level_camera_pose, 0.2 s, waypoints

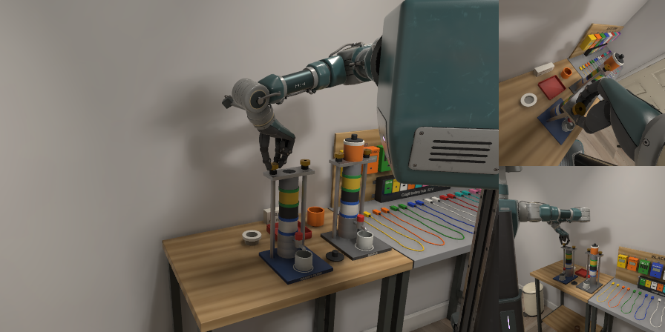R 63 295 994, -1 100 0, 71 1 71, 20, tips 13 29 123, 23 64 125, 6 64 124, -10 41 58, -21 41 52. Base. Camera 595, 0 29 96, 100 1 0
R516574499499600500571501571020t500500500i500500500m500500500r500500500l500500500 B500500500

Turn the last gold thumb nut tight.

R516574499499600500597501525006t506524492i498488496m500490496r499501499l500500499
